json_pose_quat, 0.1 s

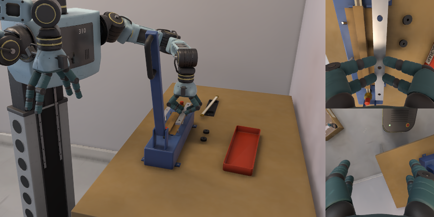R 329 -262 304, 0 0 -100, 0 100 0, 112, tips 19 -66 131, 19 66 131, -19 66 131, -19 -66 131. L 417 258 109, 1 0 -100, 94 33 1, 9, tips 19 12 109, 19 -13 109, -19 -13 109, -19 12 109. Base. Camera 1034 -813 640, -51 77 -38, 82 57 3
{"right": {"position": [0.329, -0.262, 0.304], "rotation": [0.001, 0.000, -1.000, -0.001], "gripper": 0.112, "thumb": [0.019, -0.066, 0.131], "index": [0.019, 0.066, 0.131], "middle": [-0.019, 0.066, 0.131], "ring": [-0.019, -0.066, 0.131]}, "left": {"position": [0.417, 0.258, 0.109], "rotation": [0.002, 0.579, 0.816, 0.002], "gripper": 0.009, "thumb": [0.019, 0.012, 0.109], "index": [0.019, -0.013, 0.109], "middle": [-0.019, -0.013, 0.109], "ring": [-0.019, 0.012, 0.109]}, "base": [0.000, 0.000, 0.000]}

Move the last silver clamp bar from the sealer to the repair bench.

{"right": {"position": [0.329, -0.261, 0.305]}, "left": {"position": [0.431, 0.297, 0.125], "rotation": [0.001, 0.579, 0.816, 0.001], "gripper": 0.000, "thumb": [0.019, 0.008, 0.106], "index": [0.019, -0.007, 0.105], "middle": [-0.019, -0.007, 0.105], "ring": [-0.019, 0.006, 0.105]}}
